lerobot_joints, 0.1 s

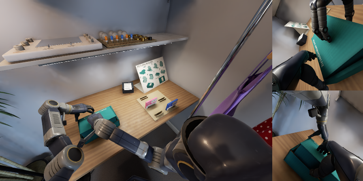R joints -12 17 -26 103 -14 -69 24, 503 26 102, 28 8 -96, 92 25 29, 69, tips 15 6 125, 21 91 125, 4 91 125, -12 90 122, -27 90 109. L joints -15 58 34 45 9 -87 -96, 646 75 68, 20 1 -98, -9 100 -1, 96, tips 16 12 123, 21 -106 124, 4 -106 126, -13 -107 122, -28 -103 103. Torso joints 579. Base. Camera 107 -44 651, 66 -40 -64, -52 -86 0
{"right_j1.pos": -12.3, "right_j2.pos": 17.1, "right_j3.pos": -26.0, "right_j4.pos": 103.2, "right_j5.pos": -13.9, "right_j6.pos": -68.8, "right_j7.pos": 24.3, "right_grip.pos": 72, "right_thumb_x.pos": 15.1, "right_thumb_y.pos": 6.4, "right_thumb_z.pos": 125.0, "right_index_x.pos": 21.1, "right_index_y.pos": 90.5, "right_index_z.pos": 125.4, "right_middle_x.pos": 3.6, "right_middle_y.pos": 90.5, "right_middle_z.pos": 125.2, "right_ring_x.pos": -12.5, "right_ring_y.pos": 90.2, "right_ring_z.pos": 121.8, "right_little_x.pos": -27.4, "right_little_y.pos": 90.2, "right_little_z.pos": 108.9, "left_j1.pos": -15.3, "left_j2.pos": 57.6, "left_j3.pos": 34.5, "left_j4.pos": 44.6, "left_j5.pos": 9.4, "left_j6.pos": -87.3, "left_j7.pos": -96.0, "left_grip.pos": 100, "left_thumb_x.pos": 16.4, "left_thumb_y.pos": 12.4, "left_thumb_z.pos": 123.0, "left_index_x.pos": 21.1, "left_index_y.pos": -105.9, "left_index_z.pos": 124.1, "left_middle_x.pos": 4.0, "left_middle_y.pos": -106.3, "left_middle_z.pos": 125.6, "left_ring_x.pos": -12.9, "left_ring_y.pos": -107.0, "left_ring_z.pos": 121.5, "left_little_x.pos": -27.6, "left_little_y.pos": -102.5, "left_little_z.pos": 103.2, "t1.pos": 579.5, "forward.pos": 0.0, "left.pos": 0.0, "turn_left.pos": 0.0}

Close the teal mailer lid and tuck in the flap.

{"right_j1.pos": -13.3, "right_j2.pos": 18.6, "right_j3.pos": -25.5, "right_j4.pos": 101.7, "right_j5.pos": -12.4, "right_j6.pos": -74.5, "right_j7.pos": 25.4, "right_grip.pos": 74, "right_thumb_x.pos": 15.0, "right_thumb_y.pos": 3.4, "right_thumb_z.pos": 124.0, "right_index_x.pos": 21.1, "right_index_y.pos": 90.6, "right_index_z.pos": 125.4, "right_middle_x.pos": 3.6, "right_middle_y.pos": 90.0, "right_middle_z.pos": 125.3, "right_ring_x.pos": -12.5, "right_ring_y.pos": 90.6, "right_ring_z.pos": 121.8, "right_little_x.pos": -27.6, "right_little_y.pos": 92.4, "right_little_z.pos": 108.1, "left_j1.pos": -15.4, "left_j2.pos": 57.4, "left_j3.pos": 34.6, "left_j4.pos": 44.9, "left_j5.pos": 9.4, "left_j6.pos": -87.2, "left_j7.pos": -95.9, "left_grip.pos": 100, "left_thumb_x.pos": 19.1, "left_thumb_y.pos": 10.7, "left_thumb_z.pos": 123.8, "left_index_x.pos": 21.3, "left_index_y.pos": -105.9, "left_index_z.pos": 124.2, "left_middle_x.pos": 4.1, "left_middle_y.pos": -105.8, "left_middle_z.pos": 125.3, "left_ring_x.pos": -12.9, "left_ring_y.pos": -106.9, "left_ring_z.pos": 121.6, "left_little_x.pos": -28.2, "left_little_y.pos": -104.8, "left_little_z.pos": 101.7, "t1.pos": 579.3, "forward.pos": 0.0, "left.pos": 0.0, "turn_left.pos": 0.0}
